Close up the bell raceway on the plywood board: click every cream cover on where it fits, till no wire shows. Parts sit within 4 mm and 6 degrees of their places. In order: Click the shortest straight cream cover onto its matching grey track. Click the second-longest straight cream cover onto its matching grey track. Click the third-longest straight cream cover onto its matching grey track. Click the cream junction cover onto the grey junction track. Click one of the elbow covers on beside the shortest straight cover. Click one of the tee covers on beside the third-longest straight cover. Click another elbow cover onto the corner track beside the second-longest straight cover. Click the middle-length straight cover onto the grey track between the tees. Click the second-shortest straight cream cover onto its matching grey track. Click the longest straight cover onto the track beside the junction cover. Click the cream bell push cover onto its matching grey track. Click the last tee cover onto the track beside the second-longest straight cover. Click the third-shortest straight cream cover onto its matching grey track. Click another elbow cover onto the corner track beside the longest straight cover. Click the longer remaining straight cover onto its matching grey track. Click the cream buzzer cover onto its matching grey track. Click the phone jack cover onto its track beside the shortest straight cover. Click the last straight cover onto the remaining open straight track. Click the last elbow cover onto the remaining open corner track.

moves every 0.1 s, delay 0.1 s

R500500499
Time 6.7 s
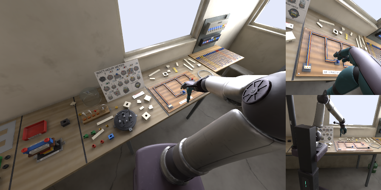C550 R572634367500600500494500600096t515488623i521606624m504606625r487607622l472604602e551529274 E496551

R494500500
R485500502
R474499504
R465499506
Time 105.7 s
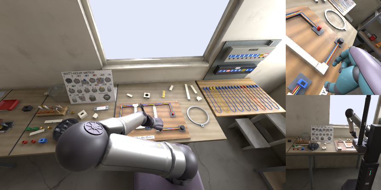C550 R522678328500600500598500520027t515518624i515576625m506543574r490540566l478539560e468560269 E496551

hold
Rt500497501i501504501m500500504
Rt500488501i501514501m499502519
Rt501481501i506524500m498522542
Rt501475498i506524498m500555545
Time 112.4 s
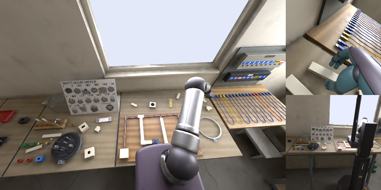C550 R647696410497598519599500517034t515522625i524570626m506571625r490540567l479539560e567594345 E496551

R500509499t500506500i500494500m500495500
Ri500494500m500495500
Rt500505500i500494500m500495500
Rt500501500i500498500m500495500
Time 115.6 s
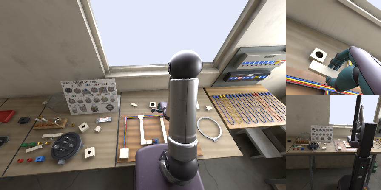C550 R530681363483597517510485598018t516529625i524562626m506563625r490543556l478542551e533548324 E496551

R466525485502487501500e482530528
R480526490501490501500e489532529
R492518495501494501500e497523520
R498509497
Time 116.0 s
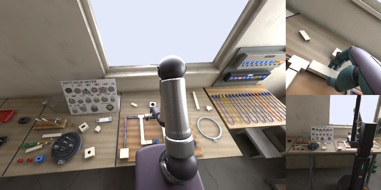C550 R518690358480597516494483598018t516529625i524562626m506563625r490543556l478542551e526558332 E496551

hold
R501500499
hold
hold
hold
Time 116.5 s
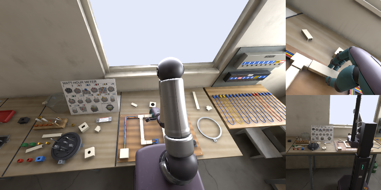C550 R518691357479597516493482598018t516529625i524562626m506563625r490543556l478542551e526561335 E496551

R502499500
hold
R502500500
hold
hold
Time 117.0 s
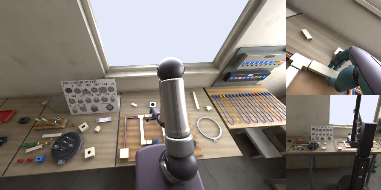C550 R518691358479597516493482598018t516529625i524562626m506563625r490543556l478542551e526561335 E496551

R501499499
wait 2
R502500500502501502500
R502502500
R502506500
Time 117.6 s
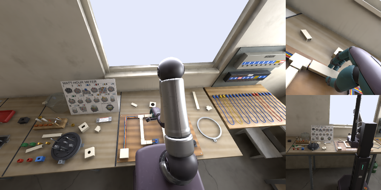C550 R518691358479596517494481598018t516529625i524562626m506563625r490543556l478542551e526561335 E496551

R500508499
R499508499t502523492
R498506500
R498503502
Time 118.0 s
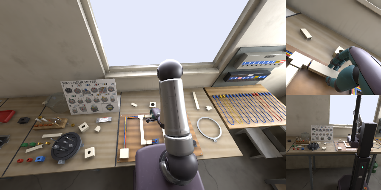C550 R518694358478596518494481598018t516529625i524562626m506563625r490543556l478542551e527565338 E496551

R498500504
R499499504
R500500504498500500500
R500500503495500500500
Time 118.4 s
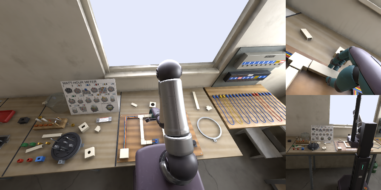C550 R517694359478596517494481598018t515529625i524562626m506563625r490543556l478542551e526565338 E496551

R501501503491500500500
R501503503488500499500
R501505502489500499500
R500507501492500499500
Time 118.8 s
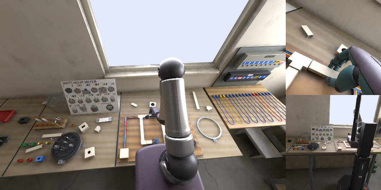C550 R517696360479597507494492600018t515529625i523562626m506562625r490543556l478542551e527562336 E496551

R500507500
R501505499498500500500
R501503499
hold
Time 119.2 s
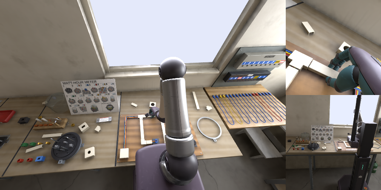C550 R517697360479598501494497600018t516529625i523562626m506562625r490543556l478542551e528561335 E496551

hold
R501504499t502528489i498484494m499489495
R501505499t505542479i497477490m499482491l500500501
R501508499t506548473i496473488m499479489
R500510499t506548472
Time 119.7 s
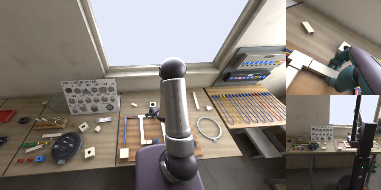C550 R517697360479598501494497600017t516529624i527561626m506562624r490543556l478542551e528561336 E496551

R500512499i492475489m499478489l501500500
R501514499t506548472i496474488
R501515499
hold
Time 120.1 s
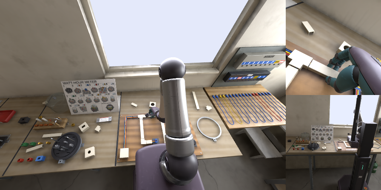C550 R517698361479598502494497600017t517530624i526561626m507561624r490543556l478542551e528562337 E496551

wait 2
R500507499t502527490i497487495m499489495
R500501499t500501500i500499500m500499500
R500500499t500498500i500502500m500502500
R500498499500501500500t500496500i500504500m500504500
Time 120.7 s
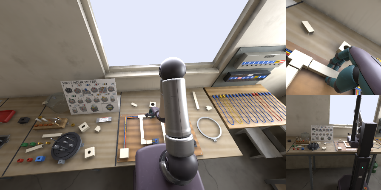C550 R517697360479598501494498600019t516528624i526562626m507562624r490543556l478542551e528561336 E496551

R499489499500502500500t500492499i500512499m500511500r500499502l500499501
R497478502500503499500t499488500i499515500m500515501r500500504l500498504
R485473511500508497500t499491500i499510500m500509501r500499504l500499503
R471475522500514494500t499497500r500499503l501498503
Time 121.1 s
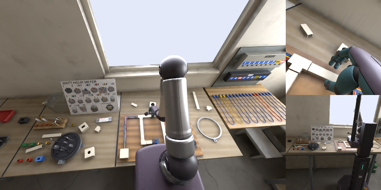C550 R517693361480598501497498600041t516519624i525575626m507575625r490543559l478540554e527557332 E496551

R458483531499517493500i499499500r500497504l501499504
R453490534498518493500r500498504
R453495533498518494500
R456497531498517494500r500500502l500500502
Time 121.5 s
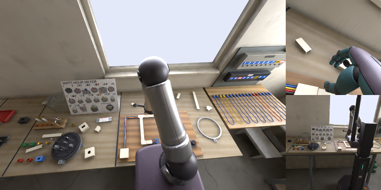C550 R504688372488599503517499599043t515518624i524575626m507576625r490540564l479539558e508552321 E496551

R459499529498516495500r500500502
R460501529499515495500
R458502531499515495500
R459504529499514495500
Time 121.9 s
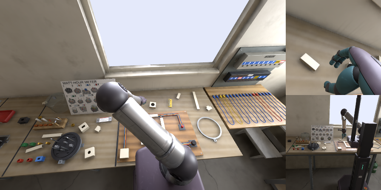C550 R490688382495600501536501593043t515518624i524575626m507576625r490540566l479539559e475564305 E496551

R467509521499511496500
R482512512499508497500
R494510506500505498500
hold
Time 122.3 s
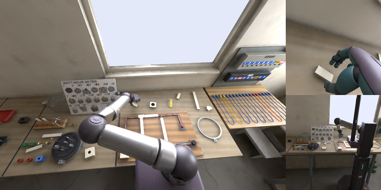C550 R480692390500600500548500588043t515518624i524575626m507576625r490540566l479539559e455593290 E496551

hold
hold
hold
R502509500t500504501i500494500m500496501
R502518500
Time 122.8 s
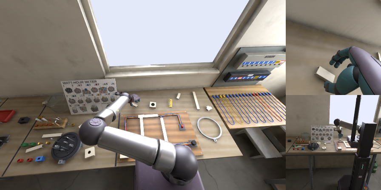C550 R480692390501600500549500587043t515518624i524575626m507576625r490540566l479539559e453596289 E496551

R502521500500500501500t500504500i500494500m500495500
R501517499t500505500i500494500m500494500
R501509499t500505500i500494500m500494500
Ri500494500m500494500
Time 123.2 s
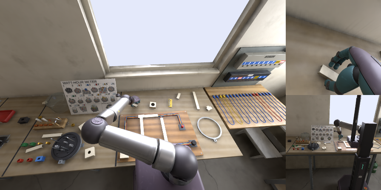C550 R480699390500600500549500587032t515522624i524568626m507570626r490540566l479539559e453599292 E496551

Rt500505500i500494500m500494500
R501500499t499505500i500494500m500494500
Rt500501500m500494500
Rt500505499i499497499m500498499
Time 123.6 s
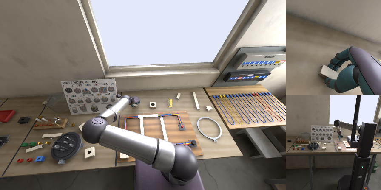C550 R480700390500600500549500587021t515526625i524562626m507563626r490540566l479539559e453600292 E496551

Rt501514496i498494497m499495497r500501498l500501498
Rt502523492i498491496m499492495r500500497l501500497
R501498499t502524492i498490496m499491495
R501495499i498488496m499490496r500500497l501501497
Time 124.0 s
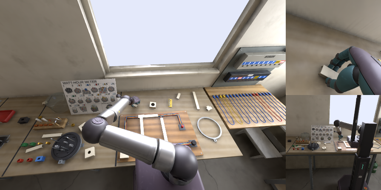C550 R480700390500600500549500587019t515528624i523561625m506562625r490540564l479539558e453600292 E496551

R503484498500502500500r500500497l501501497
R507473497501504499500
R520466491502509499500r500500497l500500498
R535465484502513499500
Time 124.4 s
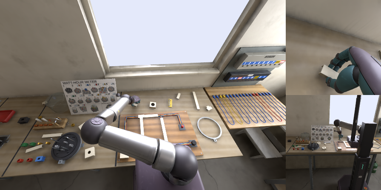C550 R481696390500600500551500586018t515528624i523561625m505562625r490540561l479540554e453598290 E496551

R553471477502517498500t502522493r500501497l500500498e498490483
R563479473502518498500e498494487
R569488470503519498500e499499494
R571493469503520498500r499501499l500501499
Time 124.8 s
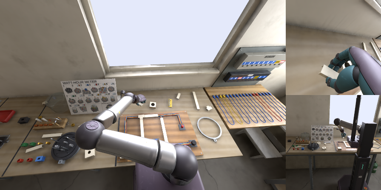C550 R496685383502600503565497576018t515528624i523561625m505562625r491541558l479540552e453594285 E496551

R572496469502520497500
R572498469502520497500
R571499469502520497500m500490496r500501499l500501499
R571500469502520497500
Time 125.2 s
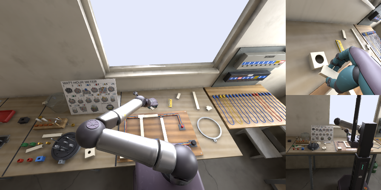C550 R521684373506600505581493558018t515528624i523561625m505562625r490542557l479541552e453593287 E496551

R571500469501520496500e507508528
R572500469501520496500e509509533
R571500469501519496500e514509538
R570501470501519496500
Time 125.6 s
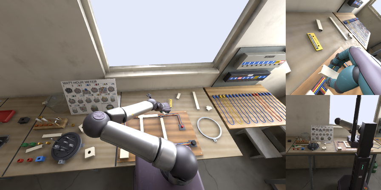C550 R546684362511599505592488536018t515528624i523561625m506562625r490542556l478542551e456594297 E496551

R564505472500518497500
R555509476500516497500
R539516482500512498500
R525520488500509498500
